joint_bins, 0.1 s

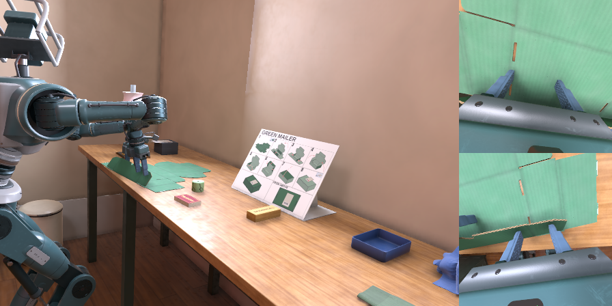R joints 97 32 -109 111 -103 72 -97, 443 -99 835, 21 -1 -98, -2 -100 0, 54. L joints 59 20 -62 83 59 -101 51, 504 94 795, 1 0 -100, -2 -100 0, 83. Torso joints 322. Base. Camera -311 -1382 1226, 69 70 -19, 72 -69 8

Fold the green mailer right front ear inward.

128 129 128 130 127 128 128 124 128 128 128 128 128 128 128 195 128 128 128 128
